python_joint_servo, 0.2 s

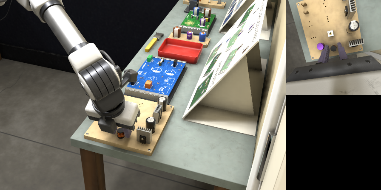R joints -46 103 110 140 117 81 -128, 605 -56 31, 35 20 -92, 49 -87 -1, 28. Torso joints 628. Base. Camera 217 -598 612, 53 62 -58, 77 -64 1
arm.servo_j([-0.799, 1.801, 1.917, 2.442, 2.034, 1.421, -2.236])
arm.gripper.move(0.028)
torso.move(0.628)
base.move(0.000, 0.000, 0.000)

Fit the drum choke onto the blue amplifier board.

arm.servo_j([-0.802, 1.799, 1.919, 2.445, 2.040, 1.419, -2.239])
arm.gripper.move(0.000)
